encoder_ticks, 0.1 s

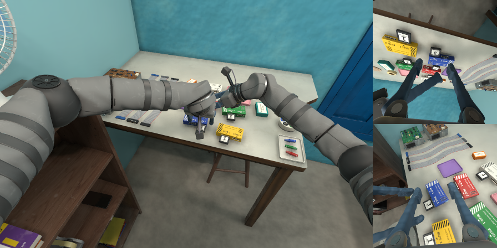R joints 55 36 -52 78 -115 60 -45, 722 -136 919, 47 62 -64, 80 -60 0, 76. L joints 89 2 -106 77 -139 70 -128, 652 -111 902, 52 -14 -84, 28 96 1, 70. Camera 101 -7 1429, 71 -6 -71, -8 -100 0
2672,2454,1451,2931,745,2727,1533,76,3065,2073,838,2925,471,2850,586,70

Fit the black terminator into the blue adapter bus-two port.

done
